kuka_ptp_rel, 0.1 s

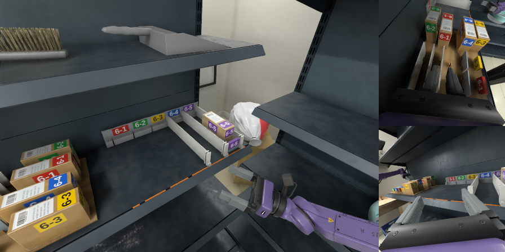R joints 90 76 64 122 56 -40 38, 472 -119 967, 40 90 15, 91 -41 1, 94. L joints 84 96 109 52 86 135 -140, 368 654 1018, 42 -66 -62, -84 -54 0, 23. Torso joints 666. Base. Head 0 34. Camera 139 0 1400, 82 0 -57, 0 -100 0

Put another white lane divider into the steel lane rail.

R: GRIP(94.0)
L: PTP_REL {A1 -0.05, A2 0.30, A3 0.08, A4 1.01, A5 -1.18, A6 -0.70, A7 0.62}
